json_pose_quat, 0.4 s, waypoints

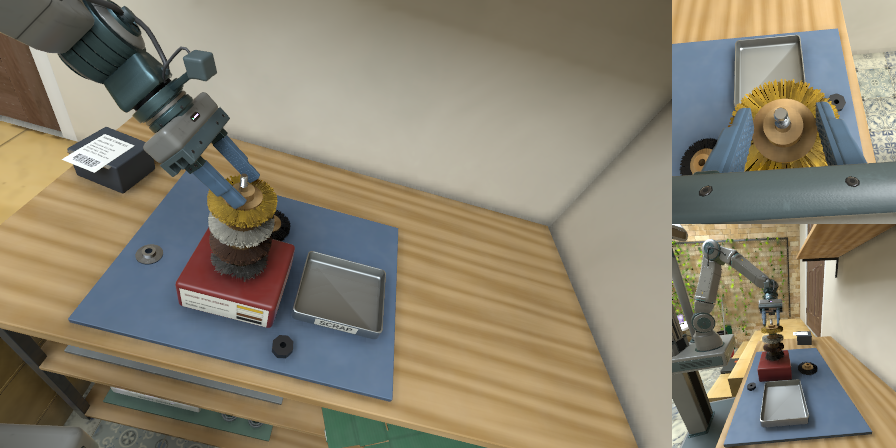R 436 -261 267, -13 -73 -67, -99 17 0, 50. Camera 51 -317 605, 70 -16 -70, -1 -98 22
{"arm": {"position": [0.436, -0.261, 0.267], "rotation": [0.311, 0.590, -0.698, 0.260], "gripper": 0.050}}

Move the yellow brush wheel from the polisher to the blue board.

{"arm": {"position": [0.436, -0.261, 0.266]}}
